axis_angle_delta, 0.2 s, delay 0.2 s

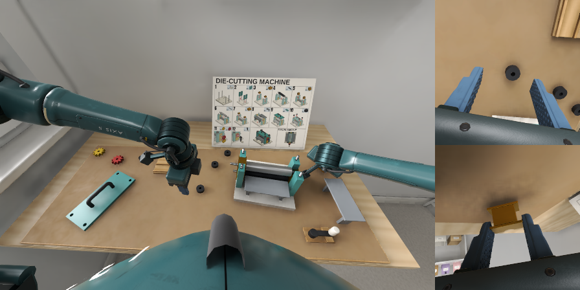R 513 -396 46, 46 -49 -74, 76 64 6, 37. L 385 102 106, 12 0 -99, 98 -15 12, 62. Base. Camera 111 3 539, 71 2 -71, 3 -100 0

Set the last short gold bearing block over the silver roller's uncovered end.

right position: -0.4 -0.1 1.5; rotation: 0.96 0.14 -0.25 20.6; gripper: 0.1
left position: 0.0 0.0 0.0
